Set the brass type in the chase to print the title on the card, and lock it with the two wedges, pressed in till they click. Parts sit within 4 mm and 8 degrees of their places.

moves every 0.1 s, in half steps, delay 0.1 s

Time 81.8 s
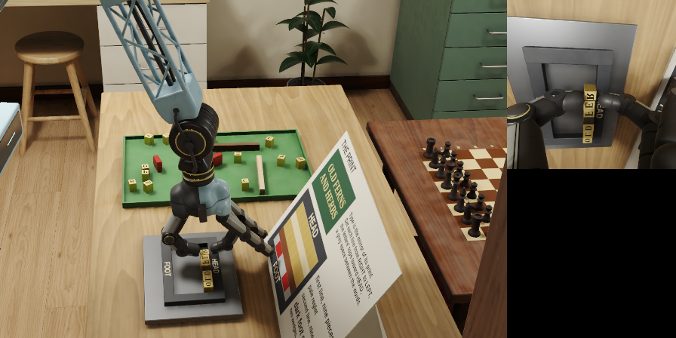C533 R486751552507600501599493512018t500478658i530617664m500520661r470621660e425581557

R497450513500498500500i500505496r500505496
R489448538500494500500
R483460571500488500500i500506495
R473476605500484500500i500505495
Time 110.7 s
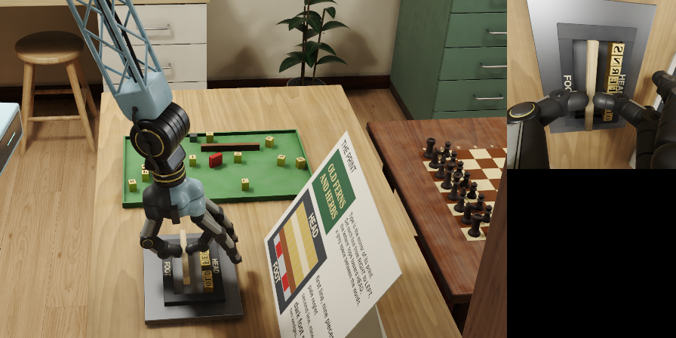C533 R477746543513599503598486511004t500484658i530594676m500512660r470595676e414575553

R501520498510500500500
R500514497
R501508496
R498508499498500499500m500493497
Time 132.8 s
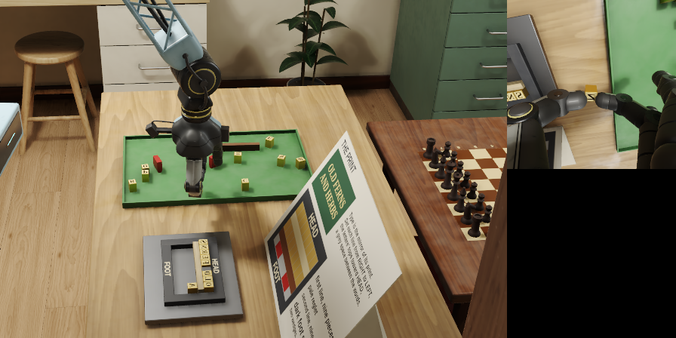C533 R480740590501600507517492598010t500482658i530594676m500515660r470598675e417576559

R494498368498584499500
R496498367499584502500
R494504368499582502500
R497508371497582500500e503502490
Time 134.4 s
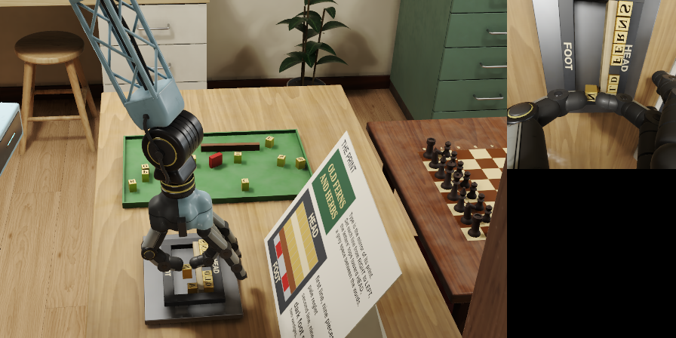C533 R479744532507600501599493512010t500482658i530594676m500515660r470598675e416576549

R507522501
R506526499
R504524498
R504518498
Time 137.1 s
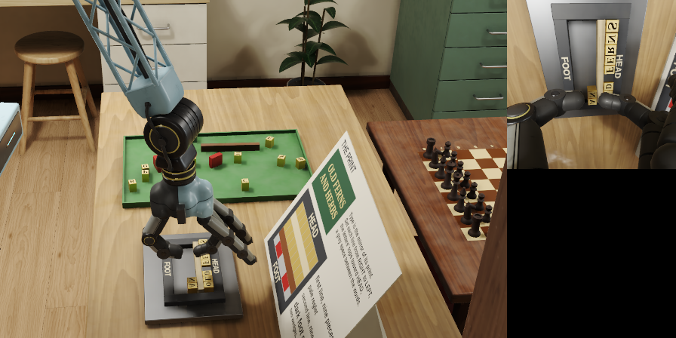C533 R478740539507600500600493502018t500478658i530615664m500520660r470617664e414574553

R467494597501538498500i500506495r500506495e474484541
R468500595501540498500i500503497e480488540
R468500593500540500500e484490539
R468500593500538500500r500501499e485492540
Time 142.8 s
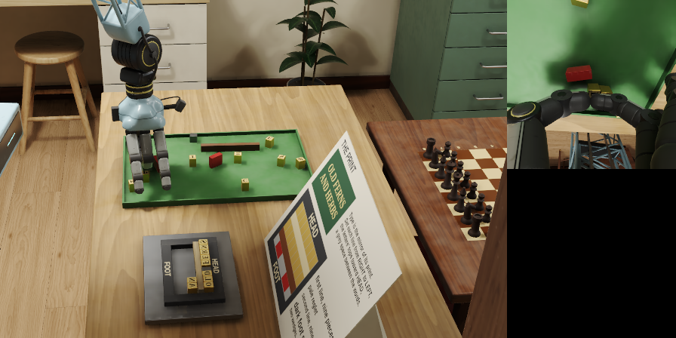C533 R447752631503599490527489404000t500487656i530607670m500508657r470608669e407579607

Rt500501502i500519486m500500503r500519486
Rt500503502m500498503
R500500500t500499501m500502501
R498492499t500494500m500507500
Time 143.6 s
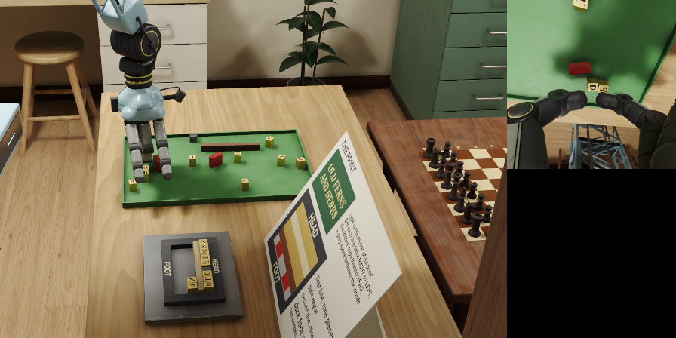C533 R447746632503599490527489404013t500481658i530624657m500517660r470624657e403575603

R500494500500444500500
R500500500500426500500
R500500497498414499500
R499500494498408499500
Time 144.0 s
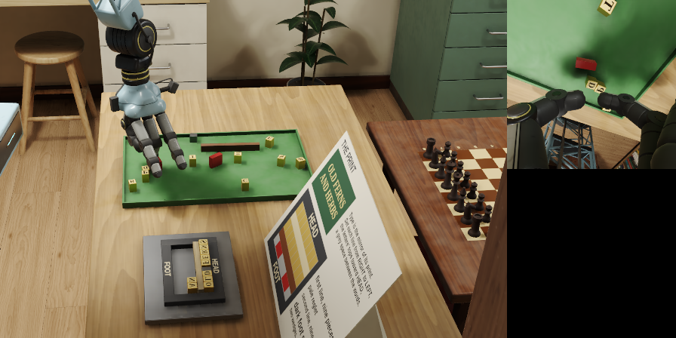C533 R447744631507599491561489421015t500480658i530625657m500518660r470624657e402573599

R498500496500408500500
R500500497500414500500
R501498496500422500500e517498460
R501498498500444500500
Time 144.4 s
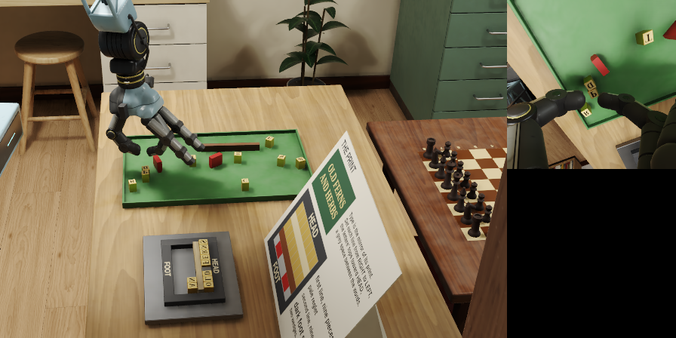C533 R447744631511599497597488477015t500480658i530625657m500518660r470624657e404572593

R501500498500470500500
R498500499501488498500
R498500499
R500500500502500501500
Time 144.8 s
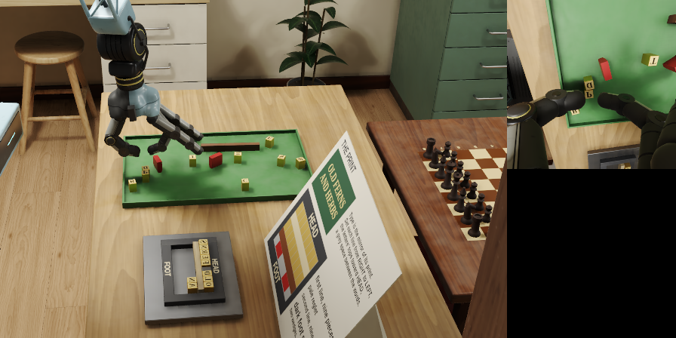C533 R448744631513599500599487505015t500480658i530625657m500518660r470624657e405572589

hold
hold
R500508497
R503520497
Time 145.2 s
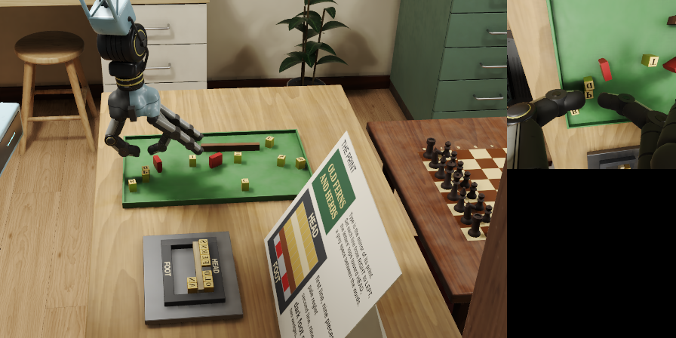C533 R448744631512599501599488505015t500480658i530625657m500518660r470624657e406572589

R503530497
R501534498500502500500
R501530498
R500526500
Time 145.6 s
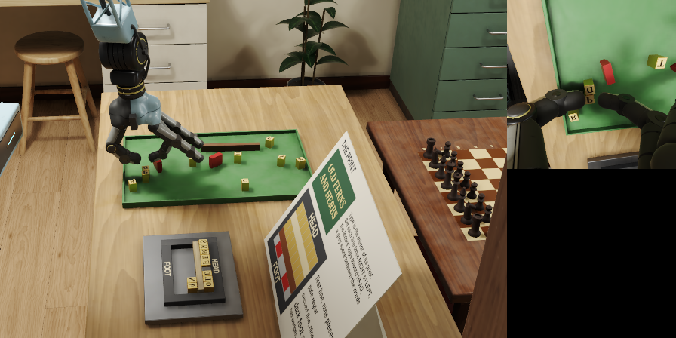C533 R448750630512599501599488505015t500480658i530625657m500518660r470624657e410575593

R500518500
R500510500
hold
hold
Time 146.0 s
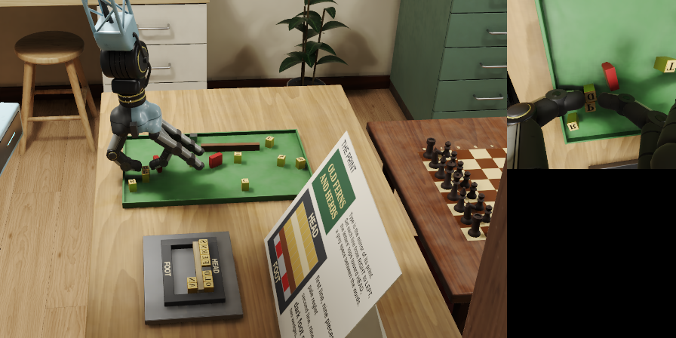C533 R448754630512599501599488504015t500480658i530625657m500518660r470624657e412578597

hold
Rt500505500m500496500
Rt500507500m500495500
Rm500495500
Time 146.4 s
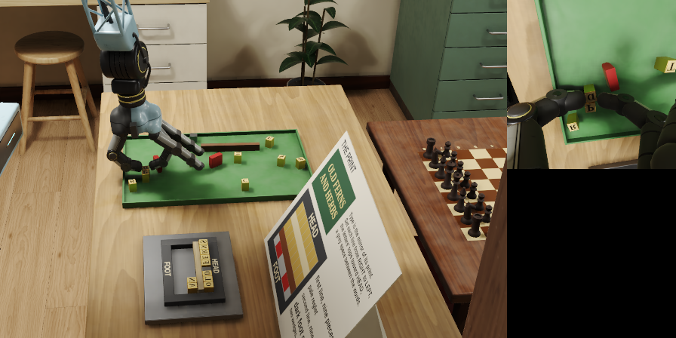C533 R448754630512599501599488504012t500481658i530625657m500517660r470624657e412578598

Rt500500499m500499500
Rt500501498i500499501m500496497r500498502
Rt500502498i500496503m500494497r500493506
Ri500494505
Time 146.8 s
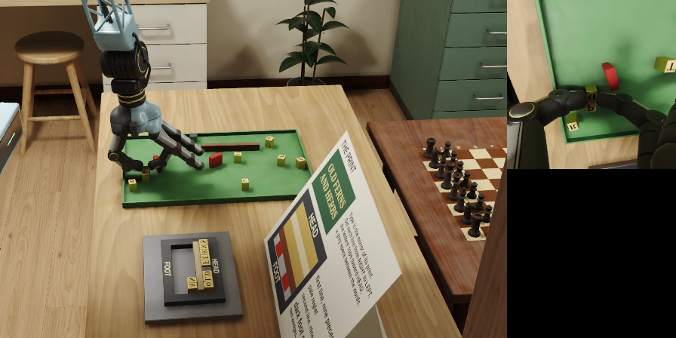C533 R448754630512599501599488504009t500483658i530624658m500515660r470624658e411578597

R501496498i500494505r500492506
R501492498t500504498i500492506m500493497r500492506
R498486499i500492506r500492506
R504478495t500505497i500492506m500492496r500492505
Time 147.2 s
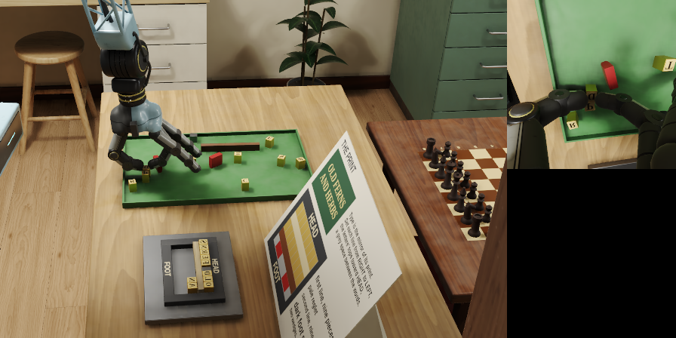C533 R448753630512599501599488504008t500483658i530615665m500515660r470614666e411577597

R516468487i500492505r500492505
R537472468499500502500i500492505r500492505
R556484448499500504500i500493504r500492505e522500445
R560498446501500506500i500493504r500493504e527508458
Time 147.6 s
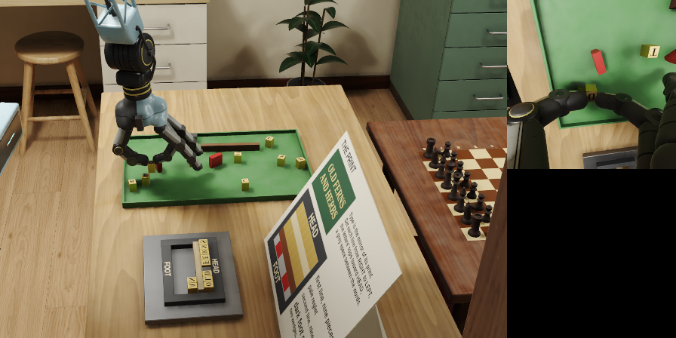C533 R453748625511599500599489504008t500483658i530606671m500515660r470604672e410575589

R546502460e523510472
R523510478499500502500e520510488
R509520492i500497501r500498500e519512508
R501526498500500500500e516514518
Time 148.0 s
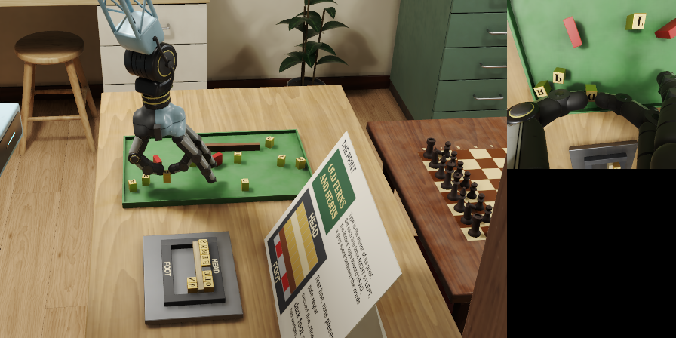C533 R462749618509600500600491504008t500483658i530600674m500515660r470598675e416576582

R500522500i500497501r500498501
R498516499i500496501r500498501
R500510500
hold
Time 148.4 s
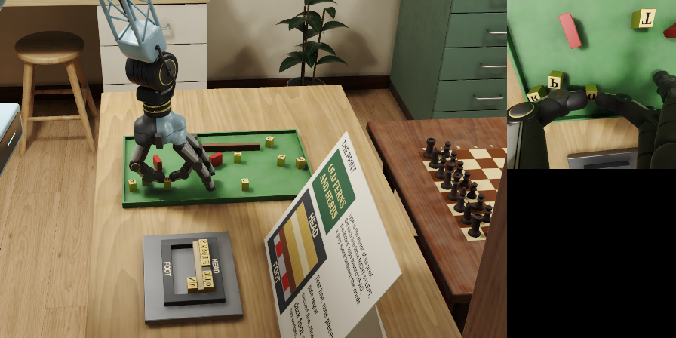C533 R462754618509600500600491504008t500483658i530595676m500515660r470596676e419579585

hold
R500500500
hold
hold
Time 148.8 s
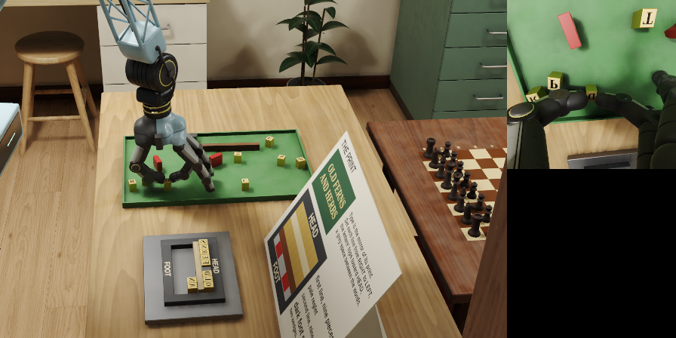C533 R462754618509600500600491504008t500483658i530594676m500515660r470595676e419579586

Rt500502499m500496498
Rt500500501m500499500
Rt500499500m500501500
hold
Rt500498500m500502500
Rt500497500i500507497m500503500r500507497
Rt500496500i500516492m500504500r500517491
Ri500521488r500522486
Ri500519488r500519487
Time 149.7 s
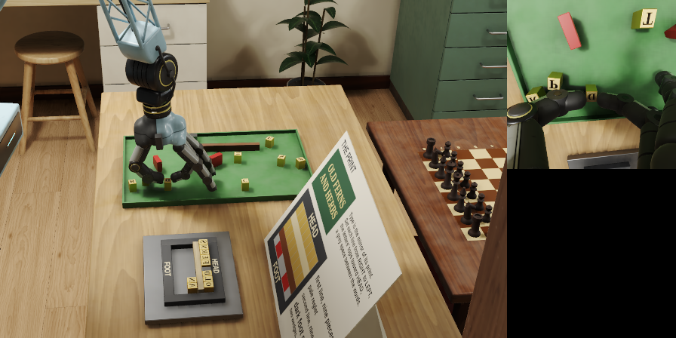C533 R462754618509600500600491504014t500480658i530601673m500518660r470602673e419579586

Ri500514490r500513490
R500496500i500509493r500508494
R500488500i500505495
R498474499500496500500i500503497r500502498
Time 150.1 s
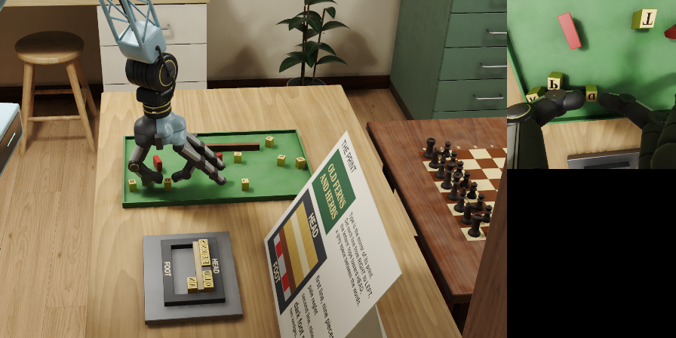C533 R462754618509600500600491504018t500479658i530621660m500520660r470622659e419579586

R498460499500492500500r500501499
R500458500500476500500
R500468500500454500500
R500484500499434502500
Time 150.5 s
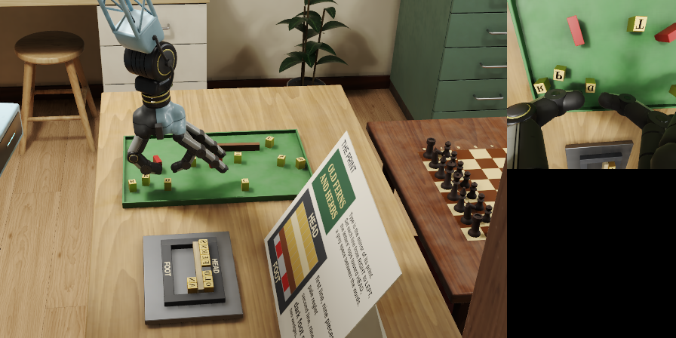C533 R462746618509600501599491513018t500478658i530624657m500520660r470624657e414575580

R498494499500420503500
R500500500500416503500
R498500499499414502500
R499500502500414500500e535522433
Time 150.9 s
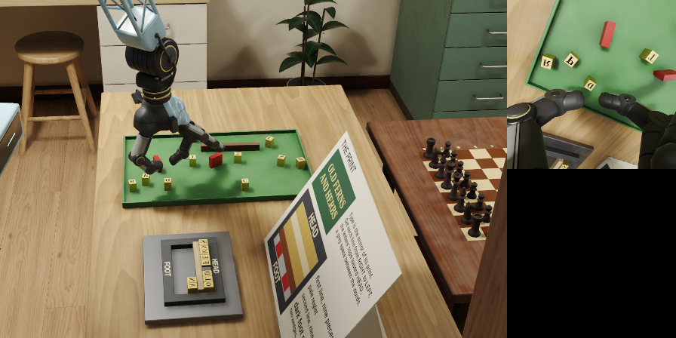C533 R461744618506600505577492563018t500478658i530624657m500520660r470625657e417576569

R499500502502414501500
R501502498500418503500
R500502500499426502500
R500500503500444500500
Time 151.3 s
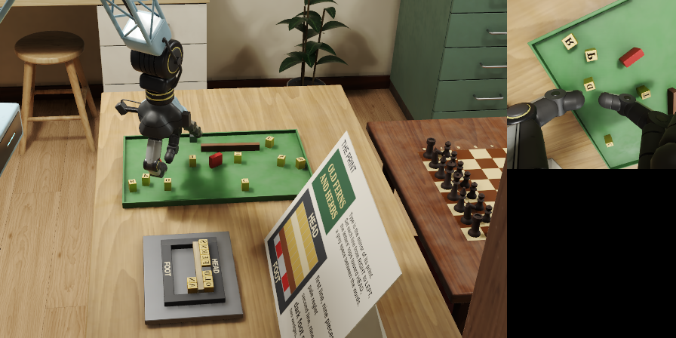C533 R461744618502600507524493597018t500478658i530624657m500520660r470625657e425581555

R499500502500468500500
R499500502500486500500
hold
hold
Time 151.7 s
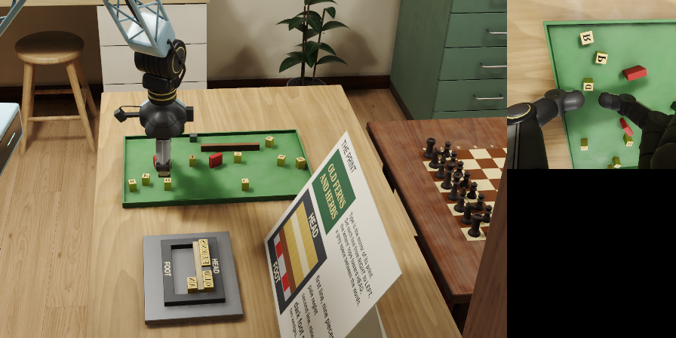C533 R461744618500600507495493600018t500478658i530624657m500520660r470625657e428584550

hold
R501510498
R503520497
R505530497500502500500
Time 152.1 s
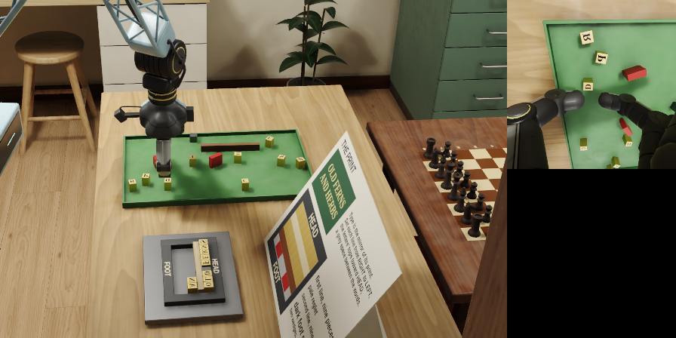C533 R461745618500600507495493600018t500478658i530624657m500520660r470625657e428584550

R504534498
R503532500500502500500
R500524500
R500516500
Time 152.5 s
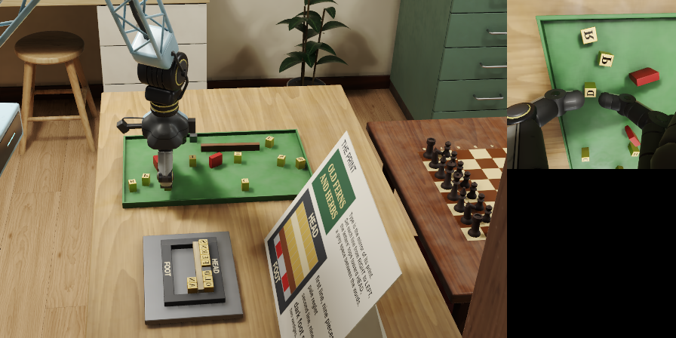C533 R462752618500600507497493600018t500478658i530624657m500520660r470625657e433588553

R500510500
hold
hold
hold
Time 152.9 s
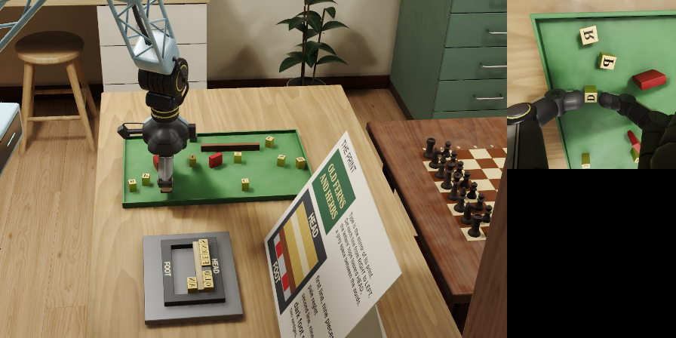C533 R462754618500600507497493600018t500478658i530624657m500520660r470625657e434589555

Rt500504500m500496500
Rt500505500m500495500
Rm500495500
Rt500499500m500498500
Rt500500499i500499501m500497498r500499501
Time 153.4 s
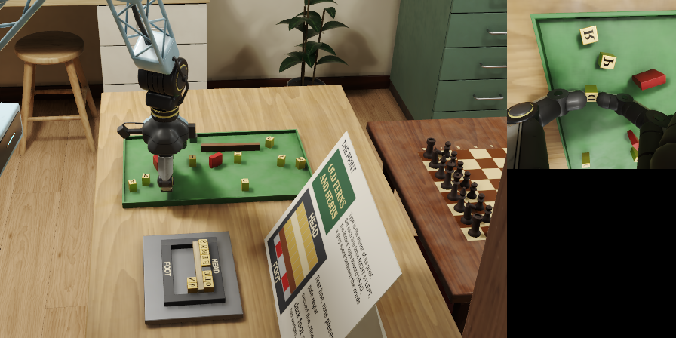C533 R462754618500600507497493600012t500482658i530624657m500517661r470625657e434589555

Rt500502498i500496504m500495497r500495504
Ri500494505r500493506
R500498500i500492506r500492506
R500494500t500503499i500492506r500492506
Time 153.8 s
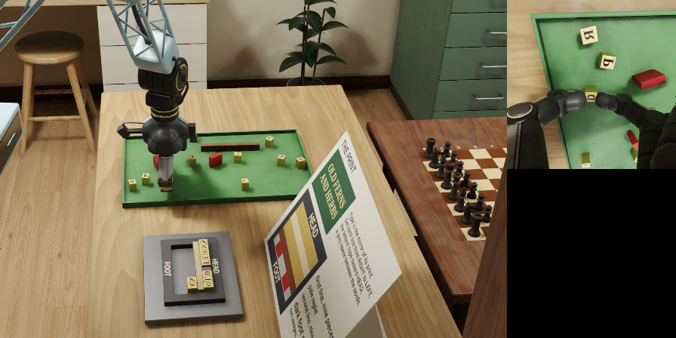C533 R462754618500600507497493600011t500481657i530619661m500515660r470619661e434589555

R500488500i500492506m500495498r500492506
R500478497t500504498i500492505m500494498r500492505
R500464497t500505498i500492505m500493497r500492505
R501452496500502500500i500492505r500492505
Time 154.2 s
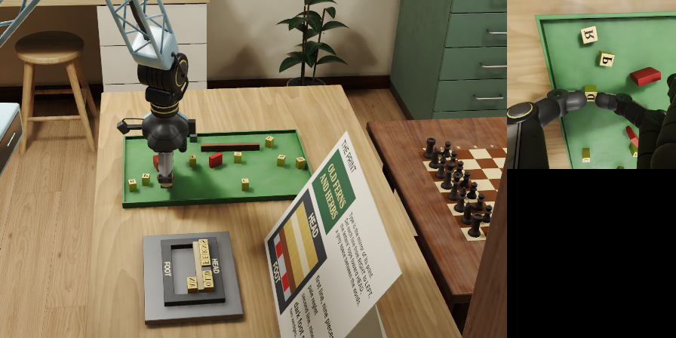C533 R462751618500600507497493600010t500481658i530609668m500515660r470609669e432588553

R502448488500506500500i500492505m500492496r500492505
R508458465500520500500i500492505r500492505
R514472429502536501500i500493504r500494503e455476460
R520486400502552501500e456478456
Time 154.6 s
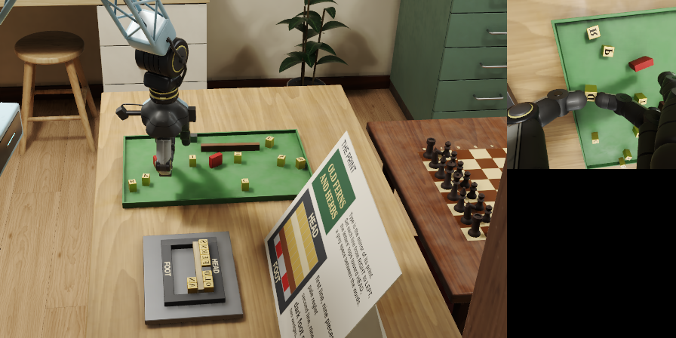C533 R463741612501600507507493600010t500482658i530600674m500515660r470600674e424582549

R524496380500562500500e456480462
R526500374500566500500t500506497r500497501
R524500370499568502500
R526498368499568502500
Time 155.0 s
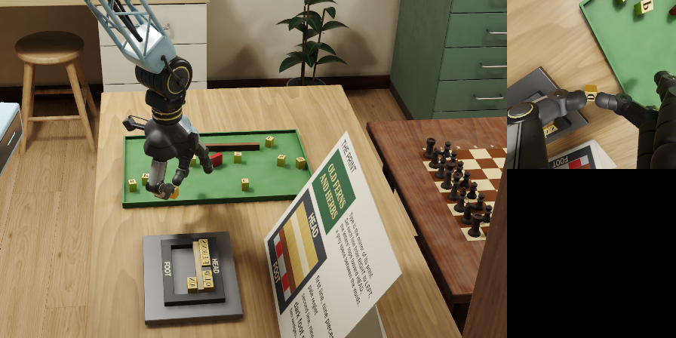C533 R468740587504600507550492586010t500482658i530597676m500515660r470596676e415577540

R526498371498568499500
R526502371498568499500
R526504371498568499500
R526510377497564500500
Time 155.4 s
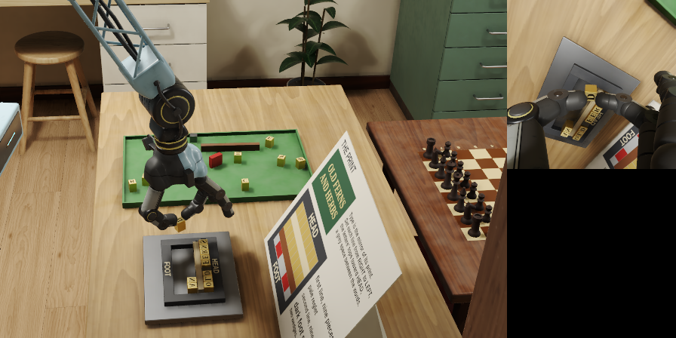C533 R474740559506600504586493550010t500482658i530597676m500515660r470595676e408575534

R523516390497556500500e509514474
R517518416497542500500e511514478
R509514451498526499500e510510490
R505506481498512499500e507504501
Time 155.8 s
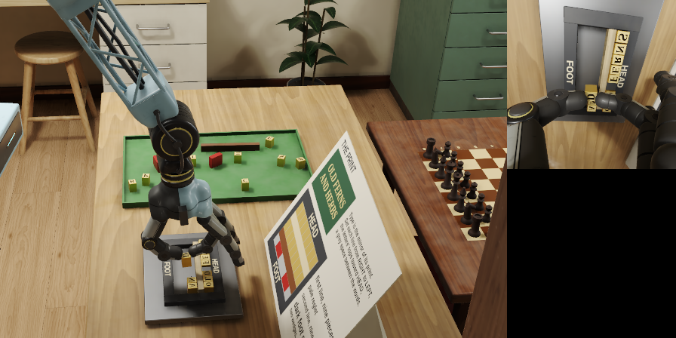C533 R478744537507600502599493515010t500482658i530597676m500515660r470595676e409578528

R502502494e503500505
hold
hold
hold
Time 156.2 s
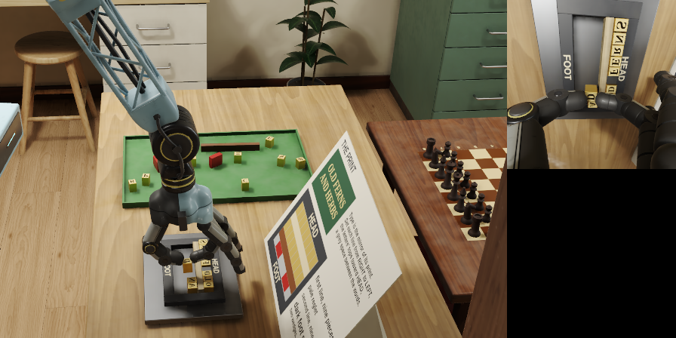C533 R479744536507600501599493512010t500482658i530597676m500515660r470595676e410578528

hold
R501506498
R504514498
R504522498
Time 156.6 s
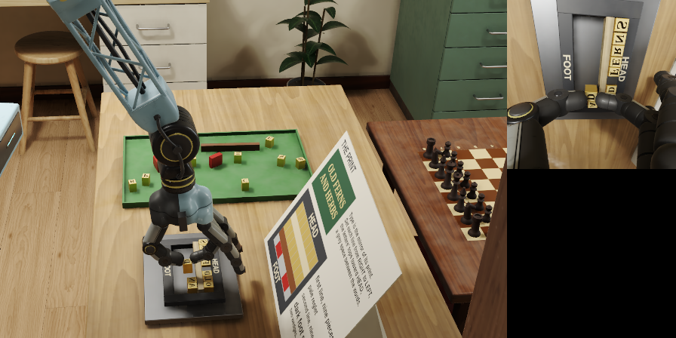C533 R479745536507600501599493512010t500482658i530597676m500515660r470595676e410579528

R504526498
R503524500
R504518498
R504512498
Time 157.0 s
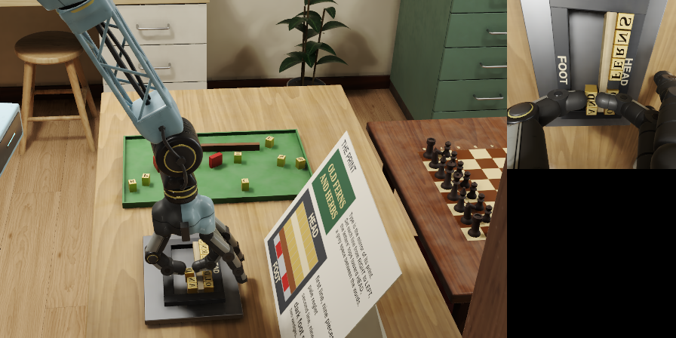C533 R480750535507600501599493512010t500482658i530597676m500515660r470595676e415582527

R504508498
hold
hold
hold
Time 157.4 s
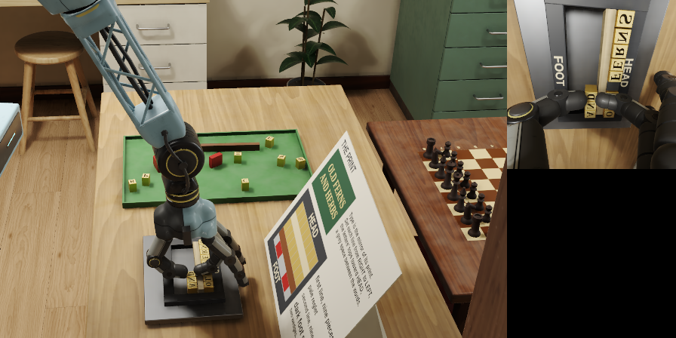C533 R480752535507600501599493512010t500482658i530597676m500515660r470595676e417583527

R500500500t500504497i500499500m500494497
Rt500501499m500498499
Rt500499500i500501500m500501500
Ri500501500
Rt500498500m500502500
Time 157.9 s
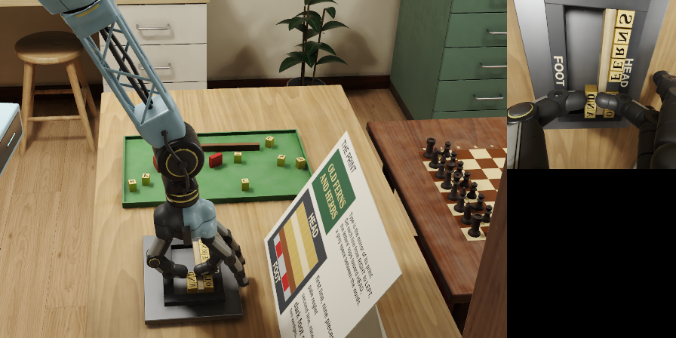C533 R480752535507600501599493512010t500482658i530596676m500515660r470595676e417583527

hold
Rt500496500m500504500
Rt500497500
hold
Rm500503500
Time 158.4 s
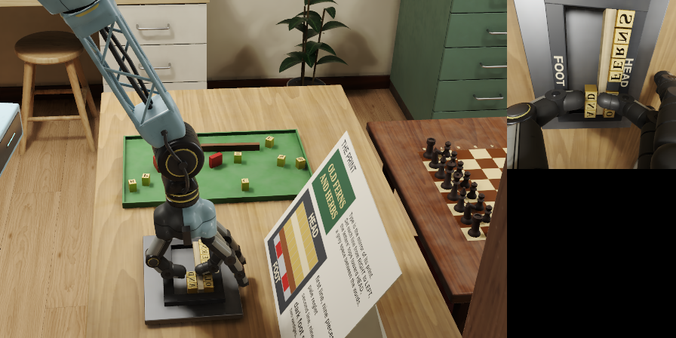C533 R480752535507600501599493512016t500478658i530597676m500518660r470595676e417583527

Rm500502501
R500490500m500502501
R500476500
R498458509i500509495r500510495
R498448524t500501500i500515491m500499500r500517491
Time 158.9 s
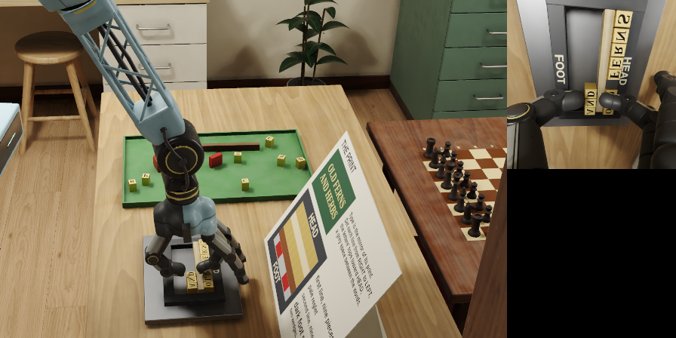C533 R480749535507600500599493512020t500477658i530597676m500521660r470595676e415581527

R497452557i500520487r500517490
R496468590500502500500i500515490r500516489e487478547
R495486613500504500500i500512490r500514490e505488551
R495496623500506500500i500507494r500510492
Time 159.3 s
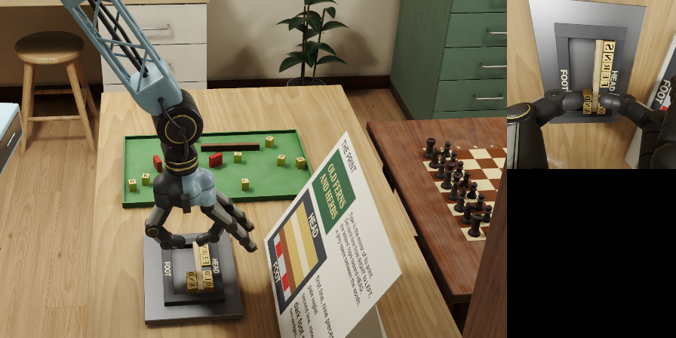C533 R480740547508600500599492512018t500478658i530617664m500520660r470614666e409576534

R494500624i500504496r500506495
R492500626503504500500i500503497
R494500624501506498500
R494500624501506498500
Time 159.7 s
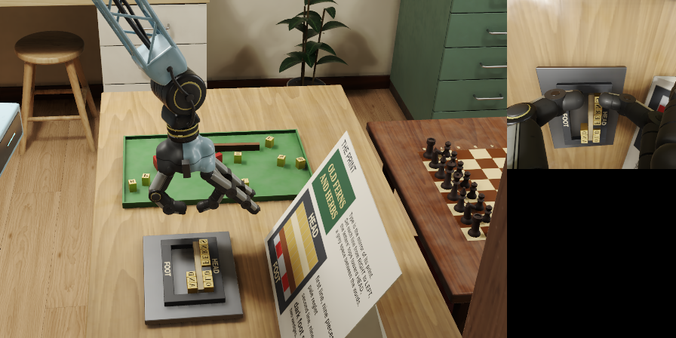C533 R478739573508600500599492508018t500478658i530619662m500520660r470624657e412574549

R494500627501504498500i500506494
R494500624501504498500e516506562
R494498624501504498500
R494500630501504498500
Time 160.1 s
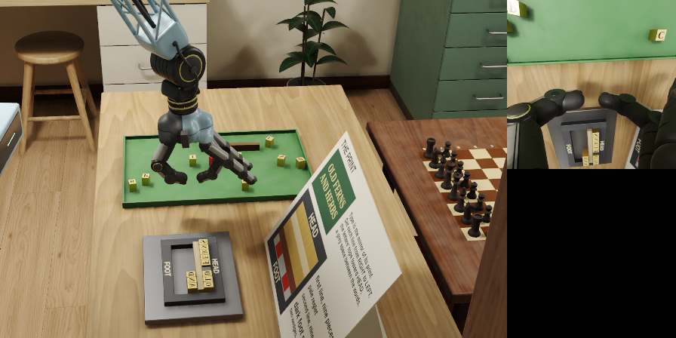C533 R477739600509600500600491504018t500478658i530619662m500520660r470625657e415575564

R493500634500504500500
R495500638500504500500i500506495
R495500641501504498500e517522574
R494504643501506498500e519526575
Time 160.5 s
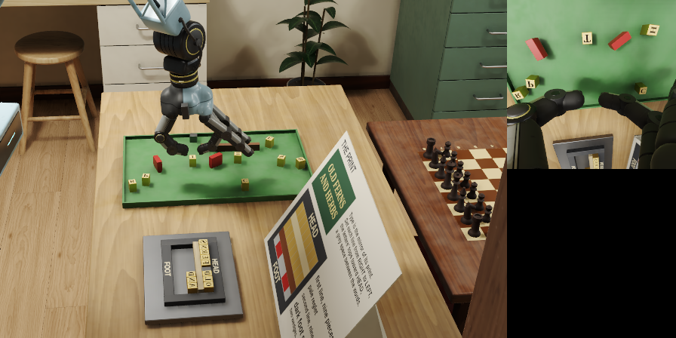C533 R476739628509600499600491500018t500478658i530620661m500520660r470625657e419578580

R494506643501506498500
R494516633501504498500
R491528617501502498500
R495528581501502498500
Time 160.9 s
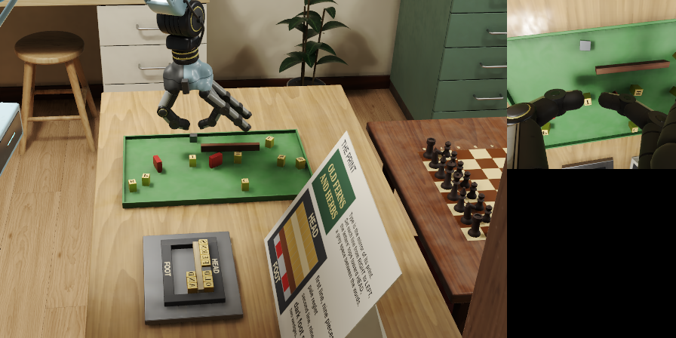C533 R474741658510600499599490496018t500478658i530625657m500520660r470625657e423585598

R499518546
R500506518
hold
hold
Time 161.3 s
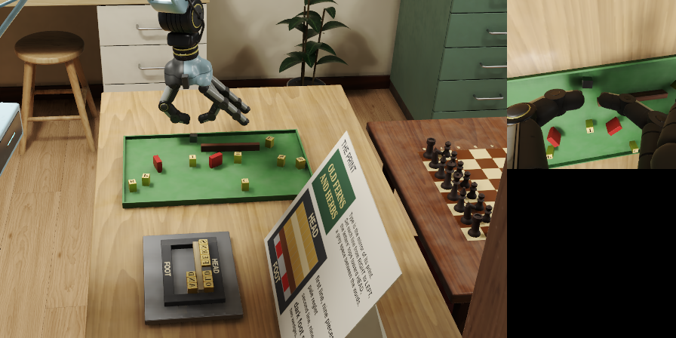C533 R474745671510600499599490495018t500478658i530625657m500520660r470625657e425590607

R500498497501500498500
hold
hold
R500508497500502500500
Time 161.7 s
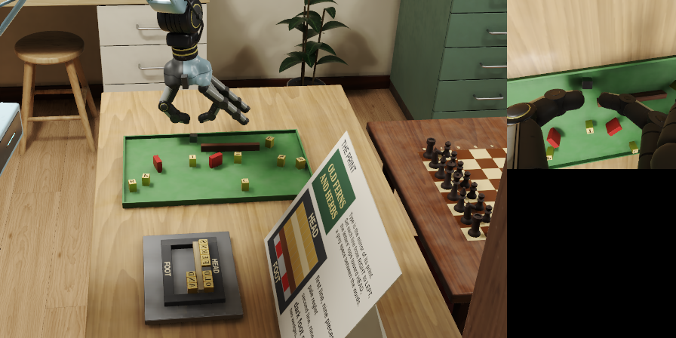C533 R473745671511599499599489495018t500478658i530625657m500520660r470625657e424590607

R500518497
R498526499500502500500
R498532499500502500500
R498532499500502500500
